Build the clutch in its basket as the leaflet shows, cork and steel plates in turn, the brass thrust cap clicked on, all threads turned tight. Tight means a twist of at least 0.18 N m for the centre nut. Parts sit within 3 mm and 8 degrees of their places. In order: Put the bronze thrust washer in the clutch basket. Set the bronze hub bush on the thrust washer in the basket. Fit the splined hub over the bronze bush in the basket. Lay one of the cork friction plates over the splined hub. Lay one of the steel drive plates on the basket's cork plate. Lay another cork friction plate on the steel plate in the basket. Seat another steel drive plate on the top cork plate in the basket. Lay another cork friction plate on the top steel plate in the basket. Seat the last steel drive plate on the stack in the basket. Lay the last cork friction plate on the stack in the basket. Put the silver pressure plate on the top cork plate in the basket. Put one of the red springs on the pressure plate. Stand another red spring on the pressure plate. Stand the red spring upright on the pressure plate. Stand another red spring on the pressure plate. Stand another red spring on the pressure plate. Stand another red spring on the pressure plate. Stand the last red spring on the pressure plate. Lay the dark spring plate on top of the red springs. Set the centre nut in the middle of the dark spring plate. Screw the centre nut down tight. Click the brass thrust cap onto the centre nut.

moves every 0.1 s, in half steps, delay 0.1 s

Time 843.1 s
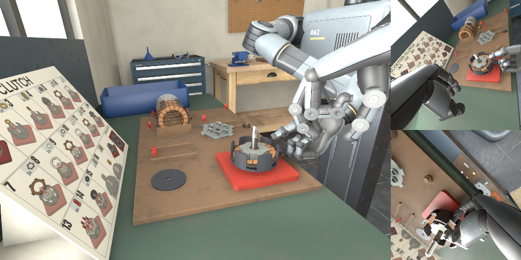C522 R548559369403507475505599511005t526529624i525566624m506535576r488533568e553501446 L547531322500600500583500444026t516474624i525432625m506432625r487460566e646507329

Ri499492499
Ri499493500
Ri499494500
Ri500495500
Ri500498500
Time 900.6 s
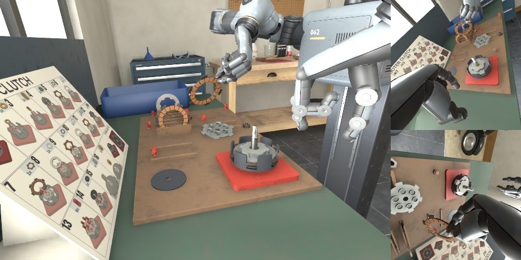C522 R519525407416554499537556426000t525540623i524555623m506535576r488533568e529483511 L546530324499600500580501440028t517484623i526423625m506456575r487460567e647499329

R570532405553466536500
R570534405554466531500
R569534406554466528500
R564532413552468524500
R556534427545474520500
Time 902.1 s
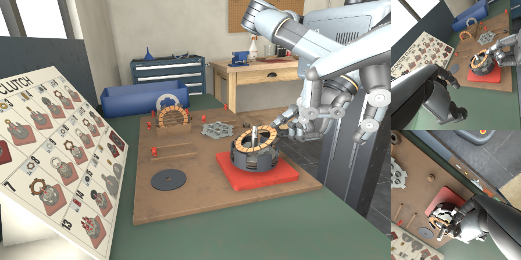C522 R546548368404518480517598504000t525540623i524555623m506535576r488533568e552486448 L546530321499600500583501444028t517484623i526423625m506456575r487460567e649498329

R500502500500500503500
R502506501499498512500e512492491
R502512501499496522500
R503516502499496527500e519512482
R502518501499496527500e514526485
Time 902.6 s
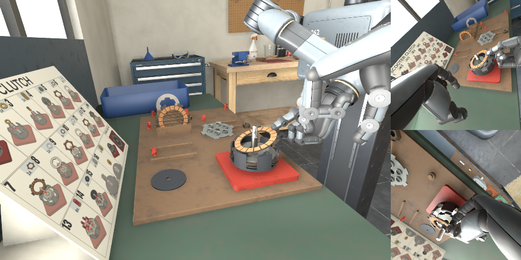C522 R547550368403507479506600504000t525540623i524555623m506535576r488533568e554485446 L547530321499600500583501444028t517484623i526423625m506456575r487460567e649499329

R502518501500496520500e507532490
R500518503500498513500e505528494
R500520503e498528499
R502516501e496520502
R500508500
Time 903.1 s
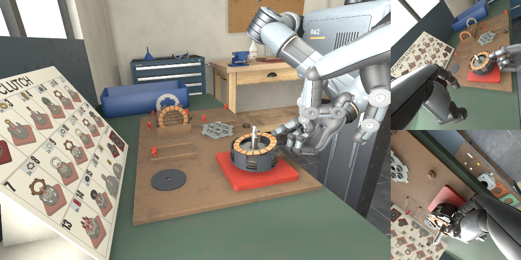C522 R547555368403495477494600504000t525540623i524555623m506535576r488533568e556493444 L547530321499600500583501444028t517484623i526423625m506456575r487460567e649498329

hold
R500498500
hold
hold
Rt500490500i501506500
Rt502487500
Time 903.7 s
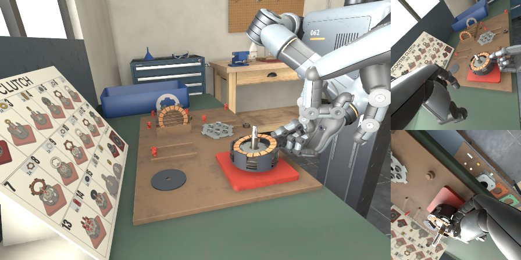C522 R547555368403494477493600504000t525540623i524555623m506535576r488533568e556494444 L547530321499600500583501444028t517484623i526423625m506456575r487460567e649499329

Rt503487499i501506500
Rt501487500i501506500
Rt499496501i501506500
Rt498500501i501507500
Rt498503501i501508501
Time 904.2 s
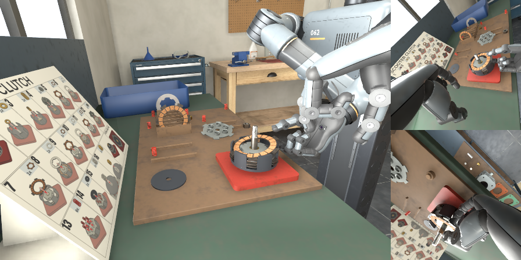C522 R547555368403494477493600504007t527524623i525560622m506535576r488533568e556494444 L547530321499600500583501444028t517484623i526423625m506456575r487460567e649499329

Rt499503500i501508502
Ri500504502
Ri500499501
Ri500496501
Ri500495500
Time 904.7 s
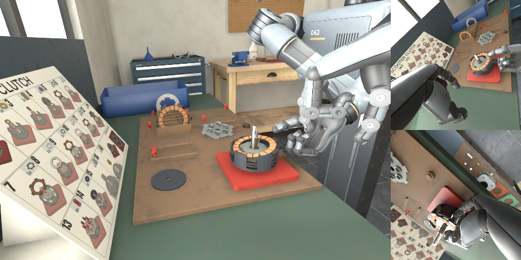C522 R547555368403494477493600504005t525527624i525562623m506535576r488533568e556494444 L547530321499600500583501444028t517484623i526423625m506456575r487460567e649499329

hold
Ri500499500
R506500502i500502500
R543500510i501505500e501526498 Le501500498
R579494518i501506500e508534496
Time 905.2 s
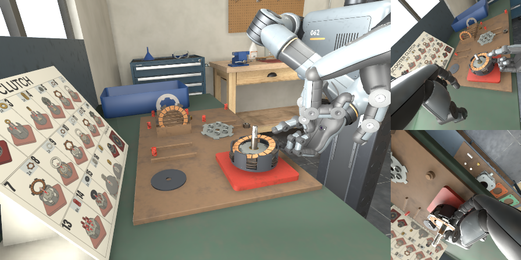C522 R547555369403494477493600504003t525528624i525559623m506535576r488533568e556494443 L547530321499600500583501444028t517484623i526423625m506456575r487460567e649499329

R575464527494502498500i500503500e502504497
R542436537488504496500i500500501
R487444560476508489500i500498501
R441466584465512481500t500499500
R419480599455516476500
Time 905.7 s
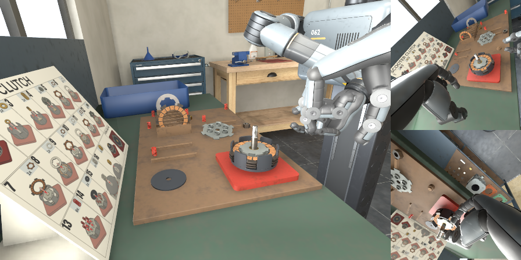C522 R559546378402497479498600494005t525528624i525563624m506535576r488533568e551494448 L547530321499600501583501444028t517484623i526423625m506456575r487460567e649498329

R413482605452518474500
R413482605453518472500
R411482601456518472500
R396486577457520470500
R382488556459520469500
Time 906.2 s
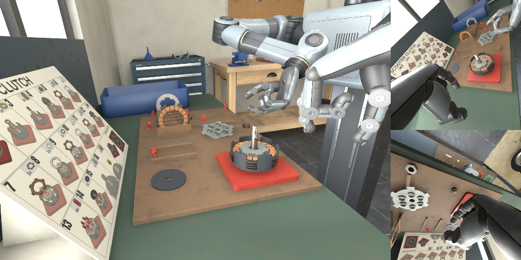C522 R536541405402517491519586453005t525527624i525562624m506535576r488533568e529494489 L547530321499600501583501444028t517484623i526423625m506456575r487460567e649498329

R374488563460520467500
R373488584460520467500e537488663
R386490614463518467500e562472670
R401492636465518463500
R429496647466520459500
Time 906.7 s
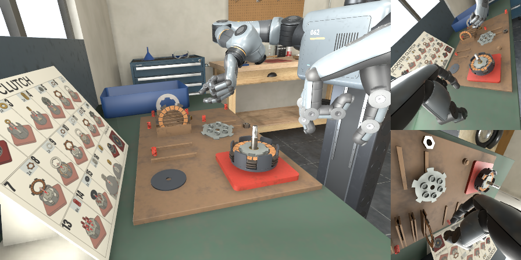C522 R504540426411545497530554422005t525527624i525562624m506535576r488533568e534492533 L547530321499600501583501444028t517484623i526423625m506456575r487460567e649498329

R450500645467520460500
R459502627472518461500
R455504609475518463500
R443506598478518463500
R433508592478518463500
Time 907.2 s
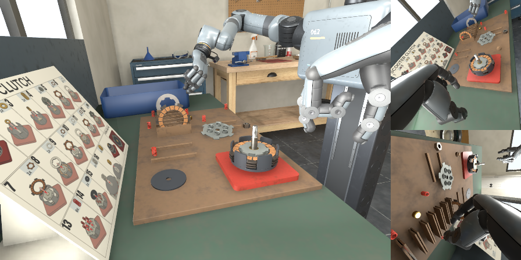C522 R489541461432573494528519406005t525527624i525562624m506535576r488533568e559480560 L547530321499600500583501444028t517484623i526423625m506456575r487460567e649498329

R435516569480514470500
R449534534489508482500
R466544509497502490500
R477536497500500497500
R488522496
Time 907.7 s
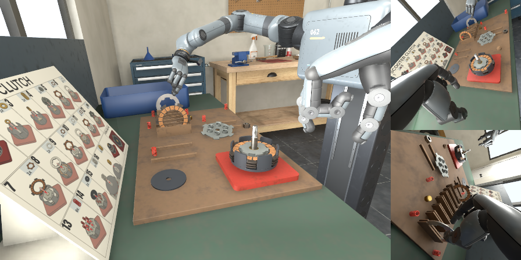C522 R475548476449586489521500402005t525527624i525562624m506535576r488533568e557482559 L547530321499600500583501444028t517484623i526423625m506456575r487460567e649498329

hold
hold
R502500501
hold
Rt500517498i499489497
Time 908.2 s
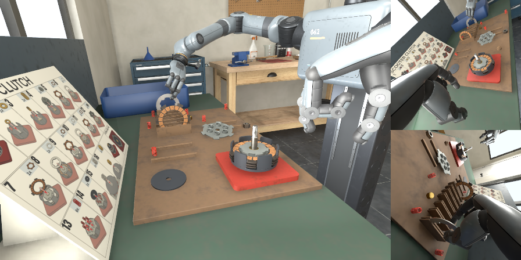C522 R473551475449586489521500402005t525527624i525562624m506535576r488533568e556483558 L547530321499600500583501444028t517484623i526423625m506456575r487460567e649498329

hold
Ri499490497
Ri499492497
Rt501508499i499489496
Rt501511497i499489495
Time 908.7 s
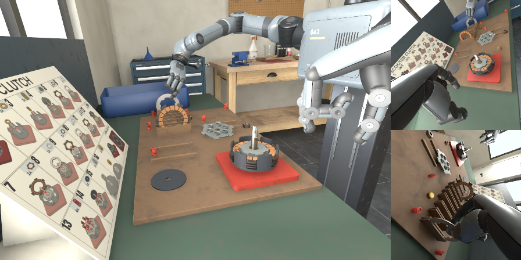C522 R473551475449586489521500402000t525539623i524554623m506535576r488533568e556483558 L547530321499600500583501444028t517484623i526423625m506456575r487460567e649498329

R500500500t502515496i499488494
Rt502518493i499487494
Rt503520491
Rt503520490i499487494
hold
hold
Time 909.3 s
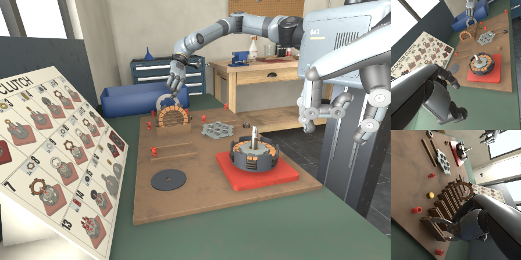C522 R473551475449586489521500402000t525542623i524555623m506535576r488533568e556483558 L547530321499600500583501444028t517484623i526423625m506456575r487460567e649498329

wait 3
R501500498
hold
hold
R513478502
R526452505
R538430503
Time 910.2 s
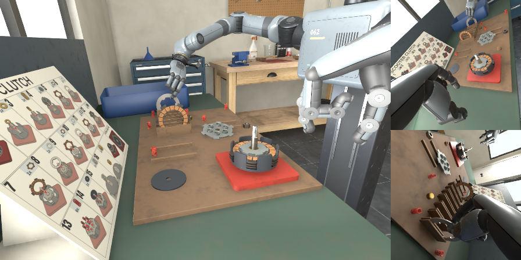C522 R474550475450586489521500402000t525542623i524555623m506535576r488533568e557482558 L546530321499600500583501444028t517484623i526423625m506456575r487460567e649498329

R546424495502498504500
R554434468512492511500
R560450435520486520500
R563472407525482527500
R562486392527478531500e452510471
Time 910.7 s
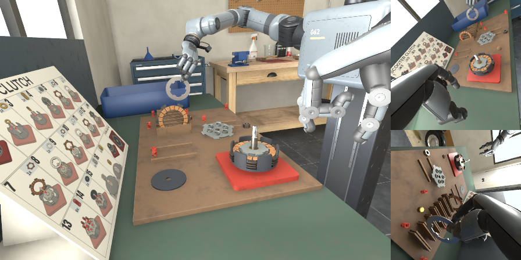C522 R487532469443582493526510404000t526542622i524555623m506535576r488533568e564477562 L547530322499600500583501444028t517484623i526423625m506456575r487460567e649498329

R559492386529476532500
R556492384530476533500
R557498385531476531500
R560500388531474529500e413516393
R564502390531474529500
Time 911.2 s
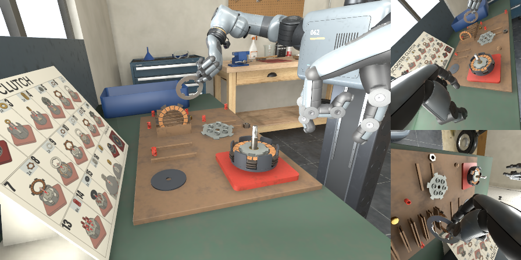C522 R503529439422563498538544419000t526543622i524555623m506535576r488533568e544482546 L547530321499600500583501444028t517484623i526423625m506456575r487460567e649498329

R567504392534474528500
R567508392535474524500
R564508393535474524500e470486344
R562510392536474522500e490480342
R562512389537472521500e509482339
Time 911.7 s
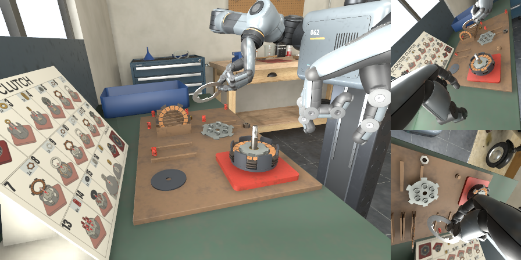C522 R520530410410543495539575447000t526543622i524555623m506535576r488533568e529482508 L547530321499600500583501444028t517484623i526423625m506456575r487460567e649498329

R562516389537472518500e527486345
R562518392538472516500
R561518393538472516500
R557520398536474515500
R546536420530480510500
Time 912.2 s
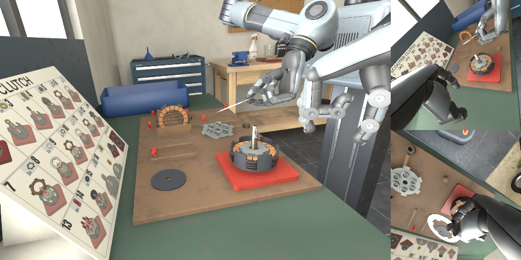C522 R536534380406530484532594487000t527543622i524556624m506535576r488533568e538479467 L547530321499600500583501444028t517484623i526423625m506456575r487460567e649498329

R534552445518486506500
R515554474508492503500
R502548494
R498530503
hold
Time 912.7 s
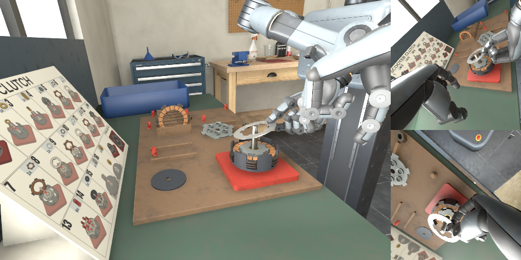C522 R544544367406526479526596506000t527544622i524556624m506535576r488533568e549485451 L547530321499600500583501444028t517484623i526423625m506456575r487460567e649498329

hold
R500498500500498500500
hold
hold
R502502501504496501500
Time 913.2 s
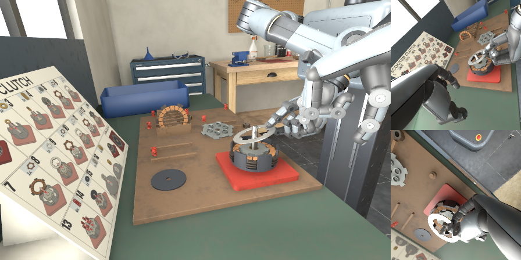C522 R543547367406527478526596506000t527544622i524556624m506535576r488533568e549486451 L547530321499600500583501444028t517484623i526423625m506456575r487460567e649498329

R502506501509490502500
R500510503513486502500
R502512504515484504500
R502512504514484505500
R500514503510488503500
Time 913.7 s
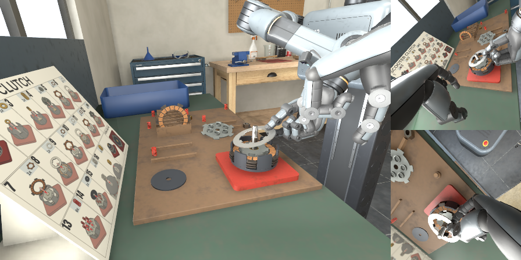C522 R544549368408527472523596517000t527544622i524556624m506535576r488533568e549486451 L547530321499600500583501444028t517484623i526423625m506456575r487460567e649498329

R500516500
R500516500
R500510500
hold
hold
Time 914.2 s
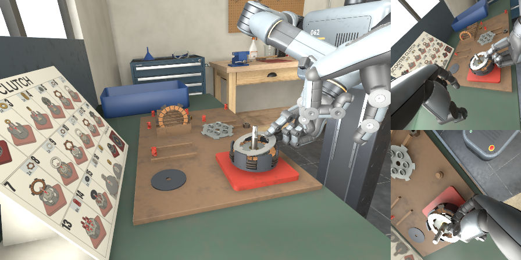C522 R544553368409528468521595522000t527544622i524556624m506535576r488533568e549487450 L547530321499600500583501444028t517484623i526423625m506456575r487460567e649498329

hold
hold
Rt497491502i501506500
Rt497484501
Rt497485501i501506500
Rt498484501i501506500
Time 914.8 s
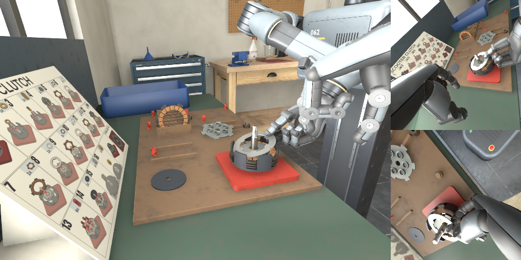C522 R544553368409527468521595522000t525538623i525559623m506535576r488533568e549487450 L547530321499600500583501444028t517484623i526423625m506456575r487460567e649498329

Rt500493501i501506500
R500502503t501499501i501507500
Ri501509501
Ri501510502
Ri501509503
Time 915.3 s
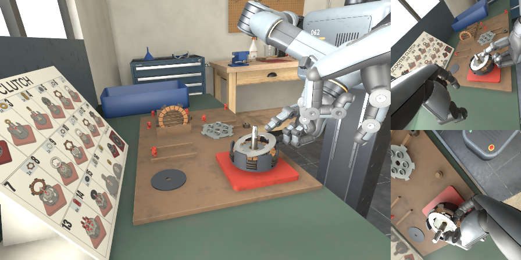C522 R544552367409527468521595522005t525526624i525561622m506535576r488533568e549487450 L547530321499600500583501444028t517484623i526423625m506456575r487460567e649498329

Ri500506502
Ri500502502
Ri500496501
Rt500501500i499492500
Ri499489498
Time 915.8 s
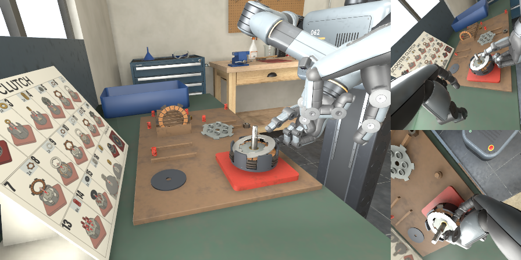C522 R544553367409528468521595522007t525527624i525566625m506535576r488533568e549487450 L547530321499600500583501444028t517484623i526423625m506456575r487460567e649498329

Ri499491497
R508500503i500499499
R548500509i501506500e513488490
R582490517i501506500e519484485
R574460521496502499500i501504500e508480496
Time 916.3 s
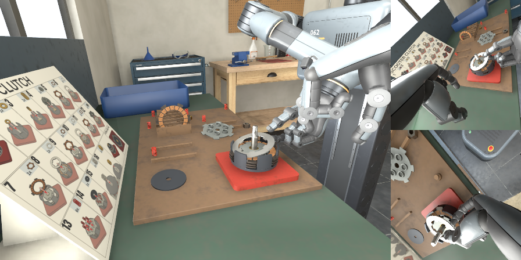C522 R548553369409528468521595522003t525528624i525559623m506535576r488533568e550486449 L546530321499600500583501444028t517484623i526423625m506456575r487460567e649498329

R541436526490508497500t500499500i500501501
R491446536476518492500i500499501
R448468548464526485500i500499501
R418478561453534479500
R406476571445542476500
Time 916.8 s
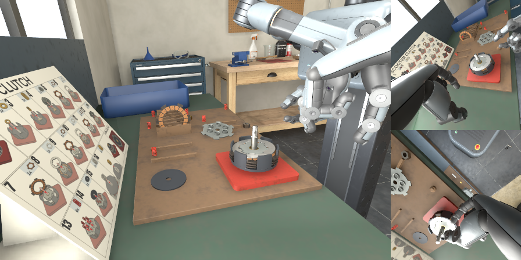C522 R553542377408528474528596503005t525527624i525562624m506535576r488533568e544481457 L547530321499600501583501444028t517484623i526423625m506456575r487460567e649499329

R398476578442546471500
R395478581441546468500
R393482582442546464500e468530667
R391486583445546460500e490532666
R390492585447544457500e511530654
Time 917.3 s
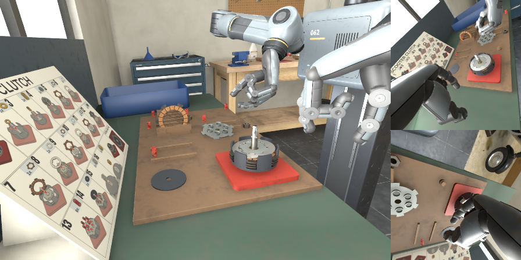C522 R526537398412547492542570442005t525527624i525562624m506535576r488533568e528487497 L547530321499600500583501444028t517484623i526423625m506456575r487460567e649498329

R390498585450542454500e527524643
R394500580454540452500e535514619
R400502575458536453500
R414504563465530461500
R431510548473522469500
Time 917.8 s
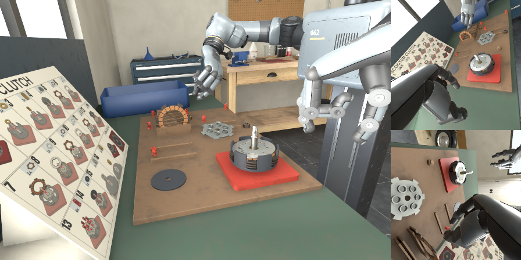C522 R498537420438578494531517406005t525527624i525562624m506535576r488533568e534493532 L547530321499600500583501444028t517484623i526423625m506456575r487460567e649499329

R448528526485514481500
R461542508493506492500
R474542498
R482528497
R494512498
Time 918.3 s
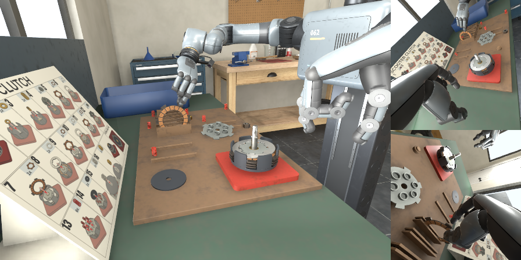C522 R485545426450586489521500402005t525527624i525562624m506535576r488533568e536496537 L547530321499600500583501444028t517484623i526423625m506456575r487460567e649498329

R500502500
hold
R500500500
L498502506t500504500i501496500
L491506526500502500500t500509500i501491500
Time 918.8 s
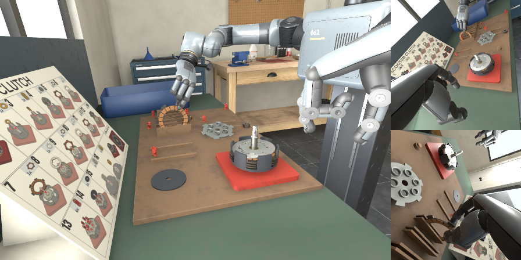C522 R484547426450586489521500402005t525527624i525562624m506535576r488533568e536497536 L547530321499600500583501444028t517484623i526423625m506456575r487460567e649498329

L483512552500504500500t500511500i501490500
L471518584500506500500t500508500e486506499
L463524605500508500500
L460526615500510500500
L459528617500510500500i500499500
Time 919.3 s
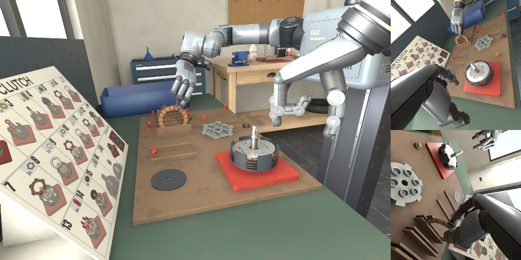C522 R484547425450586489521500402005t525527624i525562624m506535576r488533568e536497536 L542533335499600500581501441044t517495624i527413625m506456575r487460567e645501329

L460532613499508502500
L467538600499506502500
L479550564502504501500
L492560527
L499558504
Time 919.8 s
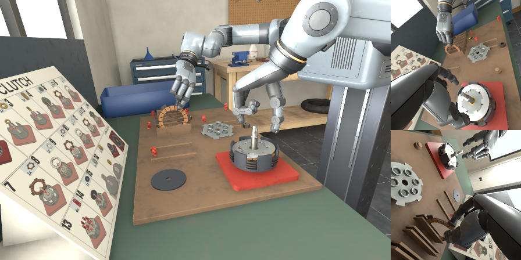C522 R484547426450586489521500402005t525527624i525562624m506535576r488533568e536497536 L531544365500600500576500435045t517496624i527412625m506456575r487460567e634509330

L501546498
L501524498
L500506500
hold
L500500500
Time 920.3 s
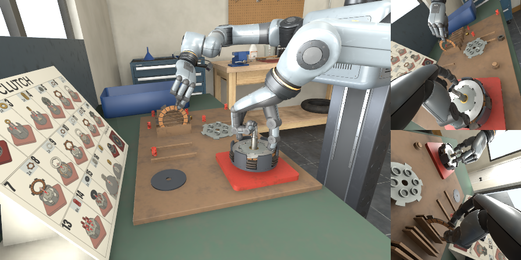C522 R484547426450586489521500402005t525527624i525562624m506535576r488533568e536497536 L530554365500600500576501435045t517496624i527412625m506456575r487460567e635513331

hold
L500504500e501492498
L500508500e501492498
L500508500e500500500
L500508500
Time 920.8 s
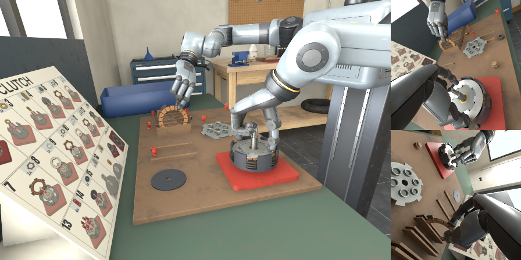C522 R484547426450586489521500402005t525527624i525562624m506535576r488533568e536497536 L530555365500600500576500435045t517496624i527412625m506456575r487460567e635512331

L500508500
L500508500
L500500500
hold
Lt500499500
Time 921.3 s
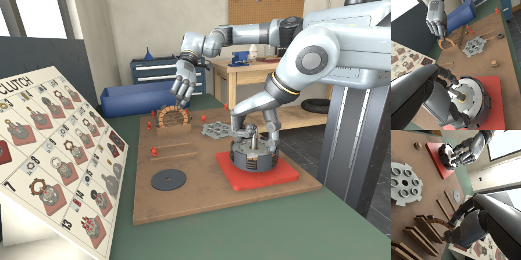C522 R484547426450586489521500402005t525527624i525562624m506535576r488533568e536497536 L530556365500600500576500435045t517496623i527412625m506456575r487460567e634513331

hold
hold
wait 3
L503502500
hold
L503502500
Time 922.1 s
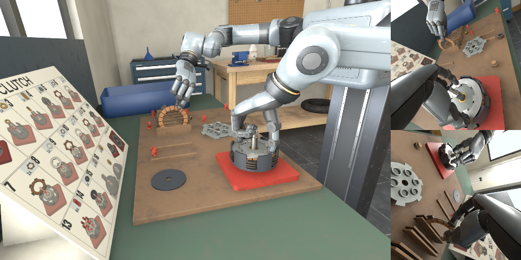C522 R484547426450586489521500402005t525527624i525562624m506535576r488533568e536497536 L531556365500600500576500435045t517495623i527412625m506456575r487460567e635513331

L504502498
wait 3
Lt500501500
hold
L500500500
hold
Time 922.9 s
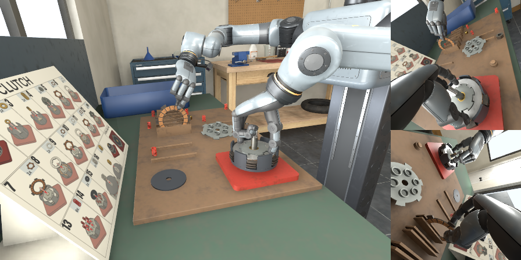C522 R484547426450586489521500402005t525527624i525562624m506535576r488533568e536497536 L531556365500600500576501435045t517496623i527412625m506456575r487460567e635513331

hold
L500484500
L500460500
L500436500
L500420503
L504420478
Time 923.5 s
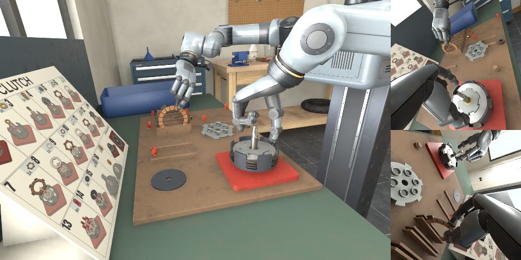C522 R484547426450586489521500402005t525527624i525562624m506535576r488533568e536497536 L531546365499600500576501435045t517496623i527412625m506456575r487460567e635510330

L508432440
L513450410500498500500
L516466394
L514478405500498500500
L509486432
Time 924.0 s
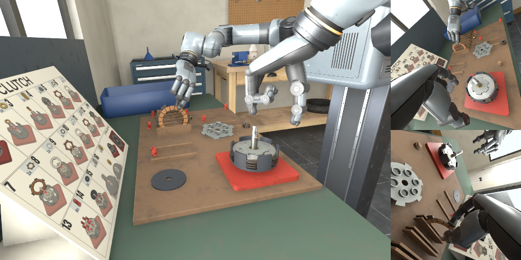C522 R484547425450586489521500402005t525527624i525562624m506535576r488533568e536497536 L534532345499600501576501436045t517496623i527412625m506456575r487460567e637504329

L506492462e506488499
hold
L500500497
hold
hold
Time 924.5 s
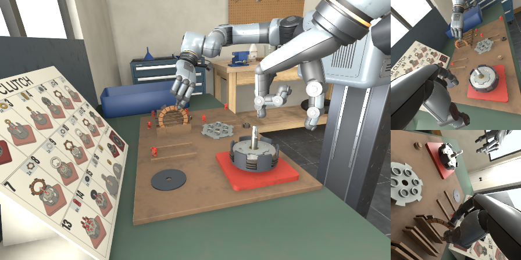C522 R484547426450586489521500402005t525527624i525562624m506535576r488533568e536497536 L535530338499600500577501436045t517496623i527412625m506456575r487460567e639502329

R503502500
R506504499
R506504499498502499500
hold
hold
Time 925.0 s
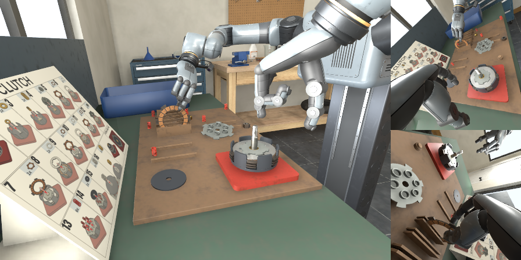C522 R485547425450586489521500402005t525527624i525562624m506535576r488533568e536497536 L535530338499600500577501436045t517496623i527412625m506456575r487460567e638502329

Rt500503500i500498501
Rt500514499i499492499
Ri499491498
Ri499491497
Rt500505499i499494498
Rt500508497i499490496
